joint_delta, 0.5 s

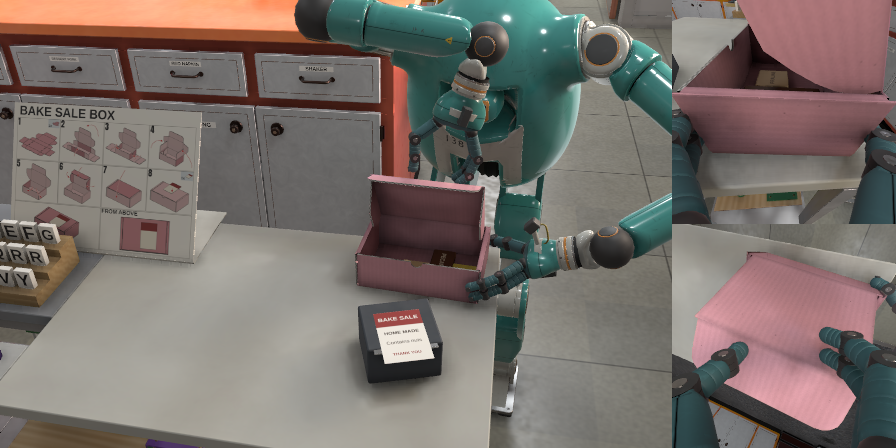R joints 135 38 -83 104 98 -100 -19, 450 -13 973, 24 -27 -93, -33 88 -34, 68, tips 0 -43 145, 12 41 146, -12 43 146. L joints 59 67 -53 103 143 -38 1, 467 78 794, 5 -94 -34, -100 -5 0, 126, tips 0 81 142, 12 -82 141, -12 -80 142. Torso joints 388. Base. Camera 1535 233 1600, -77 -32 -55, -35 93 -5

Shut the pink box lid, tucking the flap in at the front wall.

R492539491574381556266500t500500500i500501500m500499500 L499499500500499499498500t500486506i500513506m500514505 B500500500
